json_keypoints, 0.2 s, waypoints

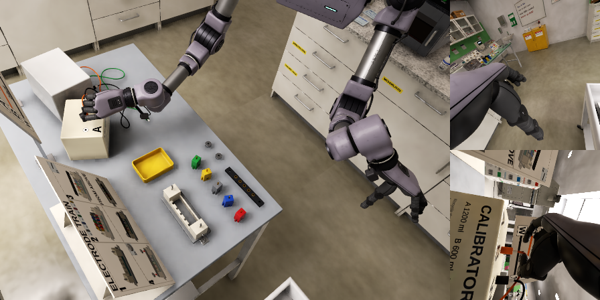R 586 -496 177, 17 -91 -38, 96 6 29, 13, tips 13 26 108, 23 65 109, 5 43 69, -12 42 60, -28 39 54. L 513 424 324, 21 20 -96, 22 -96 -15, 96, tips 15 12 123, 26 -105 124, 5 -106 125, -16 -106 122, -40 -102 103. Base. Camera 1057 148 1012, -56 -18 -81, -47 87 13
{"right": {"points": [565.9, -386.4, 222.2, 570.5, -496.6, 172.3, 602.0, -494.7, 181.9], "thumb": [13.4, 26.3, 108.0], "index": [22.6, 65.2, 109.3], "middle": [5.0, 43.3, 68.6], "ring": [-11.6, 42.0, 59.8], "little": [-27.5, 39.5, 54.1]}, "left": {"points": [487.6, 399.5, 438.9, 525.5, 367.8, 315.1, 500.1, 479.5, 333.0], "thumb": [15.0, 12.0, 123.1], "index": [25.9, -105.4, 124.4], "middle": [5.0, -106.2, 125.3], "ring": [-16.1, -106.4, 121.7], "little": [-39.7, -102.0, 103.2]}, "base": [0.0, 0.0, 0.000]}

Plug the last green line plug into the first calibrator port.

{"right": {"points": [566.1, -386.3, 221.9, 570.4, -496.7, 172.1, 602.3, -494.8, 181.8], "thumb": [14.9, 26.2, 108.1], "index": [22.7, 66.6, 109.3], "middle": [5.0, 43.3, 73.6], "ring": [-11.6, 41.0, 64.8], "little": [-27.6, 38.7, 57.5]}, "left": {"points": [487.6, 399.5, 438.7, 525.4, 367.7, 314.9, 500.0, 479.5, 332.8]}}
